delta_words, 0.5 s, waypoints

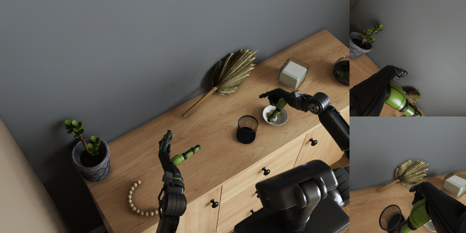R 318 1409 1018, -69 71 -12, -16 0 99, 72, tips 15 -12 123, 15 105 124, 6 43 76, -10 40 70, -21 38 62. L -12 1209 745, 59 -3 81, 79 -18 -58, 96, tips 15 12 123, 21 -106 124, 4 -106 125, -13 -107 122, -28 -104 102. Camera 2373, -3 82 57, 100 3 0

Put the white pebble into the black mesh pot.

R right 12 down 13 away 9 tipaway 3 ccw 11 tipright 3 close 33t500525501i500477501m500500498r500501496l500500498 L tipaway 0
